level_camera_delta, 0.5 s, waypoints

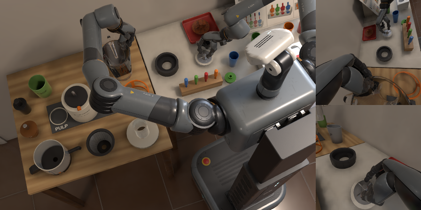R 88 1579 879, -26 89 -38, -71 9 69, 12, tips 17 27 124, 25 67 125, 6 44 75, -13 40 67. L -245 1353 797, -24 91 -34, -52 -41 -75, 0, tips 17 -41 123, 24 -56 124, 6 -56 124, -13 -51 121. Base. Camera 1629, -8 93 37, 100 8 0

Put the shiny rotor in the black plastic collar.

R500508499500500500488t500508500i500492500m500501499r500500500 L501498500499500501501t505473487i498519491m500514492r500500500 B500500500
